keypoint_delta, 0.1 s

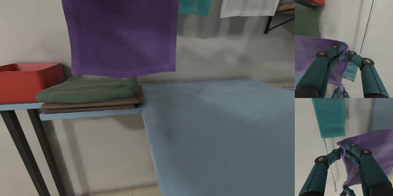R 40 -175 345, -12 29 95, 4 96 -29, 0, tips 0 -6 146, 12 4 147, -12 5 148. L -148 -174 317, -11 28 95, -5 -96 28, 0, tips 0 7 146, 12 -4 147, -12 -1 146. Base. Head -8 23. Camera 979, 0 39 92, 100 0 0

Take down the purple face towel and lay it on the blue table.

R501500501500500499500500499t500530480i500476486m500474485 L501500501500500499500500499t500471482i500524486m500522487 B500469499
